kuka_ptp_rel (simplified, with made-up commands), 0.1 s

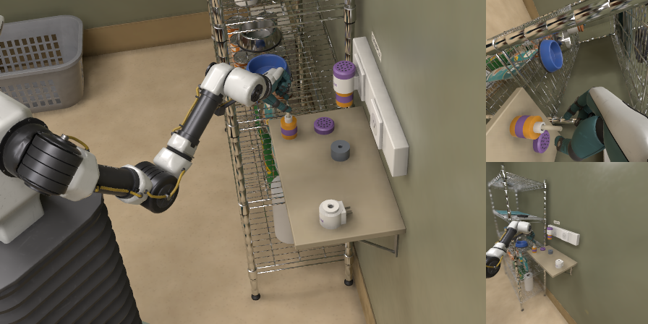R joints 37 0 87 8 -70 -54, 665 -239 112, 44 -38 -81, 72 70 7, 17, tips 15 24 124, 15 69 125, 6 44 74, -10 40 66, -22 39 60. Torso joints 354. Base. Camera -526 -1239 1457, 50 50 -70, 63 -77 -9

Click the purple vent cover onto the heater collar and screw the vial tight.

PTP_REL {A1 1.86, A2 0.94, A3 -4.39, A4 0.92, A5 1.17, A6 0.58}
GRIP(35.0)
SET_thumb({thumb_x 0.0, thumb_y -12.3, thumb_z 0.0})
SET_index({index_x 0.0, index_y 12.4, index_z 0.0})
